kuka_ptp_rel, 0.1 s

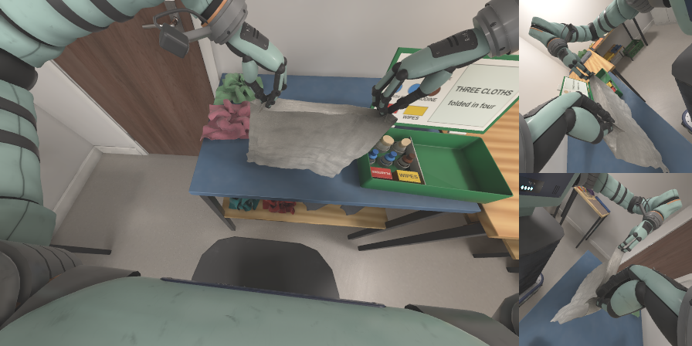R joints 64 74 -22 116 149 -102 9, 396 -195 1121, 0 -1 -100, 10 99 -1, 0, tips 12 37 102, 18 48 105, 2 51 105. L joints 95 57 -56 113 133 -80 15, 400 28 1120, 0 1 -100, -6 100 1, 0, tips 11 -40 101, 18 -47 105, 2 -47 104. Torso joints 236. Base. Head 6 54. Camera 133 7 1341, 46 6 -88, 10 -99 -1

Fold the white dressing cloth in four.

; hold
